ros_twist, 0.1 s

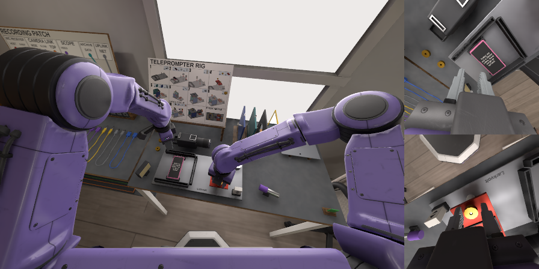R 369 -76 886, 0 0 -100, 45 89 0, 37. L 519 158 957, -1 1 -100, -91 -43 0, 29. Base. Head 0 52. Camera 126 0 1529, 62 0 -78, 0 -100 0

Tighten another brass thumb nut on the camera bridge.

right_twist: {linear: {x: 0.000, y: 0.000, z: 0.000}, angular: {x: 0.00, y: 0.00, z: 0.00}}
right_gripper: {position: 0.000}
left_twist: {linear: {x: 0.000, y: 0.000, z: 0.000}, angular: {x: 0.00, y: 0.00, z: 0.00}}
left_gripper: {position: 0.029}
cmd_vel: {linear: {x: 0.000, y: 0.000}, angular: {z: 0.00}}
head: {pan: 0.00, tilt: 0.00}
